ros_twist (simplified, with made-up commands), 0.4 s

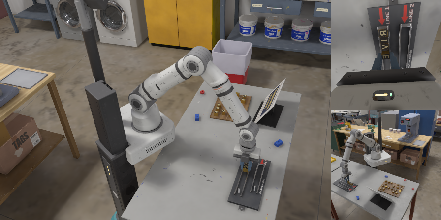R 267 -489 56, 0 0 -100, 48 -88 0, 21. Base. Camera -589 -1168 1244, 44 66 -61, 79 -60 -9

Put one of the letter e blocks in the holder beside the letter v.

twist: {linear: {x: 0.000, y: 0.000, z: -0.004}, angular: {x: 0.00, y: 0.00, z: 0.00}}
gripper: {position: 0.011}
cmd_vel: {linear: {x: 0.000, y: 0.000}, angular: {z: 0.000}}
